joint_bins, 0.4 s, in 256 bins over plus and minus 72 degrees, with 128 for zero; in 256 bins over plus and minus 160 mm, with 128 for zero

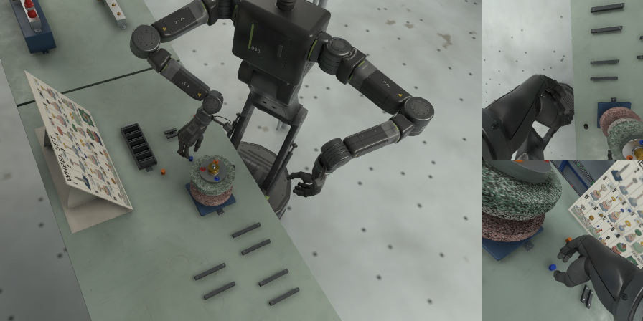R joints 84 24 -119 116 36 -83 123, 400 -80 903, 0 0 -100, 97 -26 0, 26, tips 15 26 125, 24 68 125, 6 67 126, -10 40 66, -21 39 60. L joints 88 78 -91 111 96 -78 125, 392 320 1047, 8 -75 -66, 1 -66 75, 40, tips 15 -19 124, 21 -74 125, 4 -75 125, -12 -75 122, -28 -77 109. Torso joints 393. Base. Camera 1213 455 2294, -53 -21 -82, -52 85 11

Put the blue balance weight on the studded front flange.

124 126 125 123 124 131 130 69 128 128 128 128 128 128 128 128 128 128 128 128 128 128 128 128 128 128 128 128 128 128 106 128 128 128 128 128 128 128 128 128 128 128 128 128 128 128 127 128 128 128
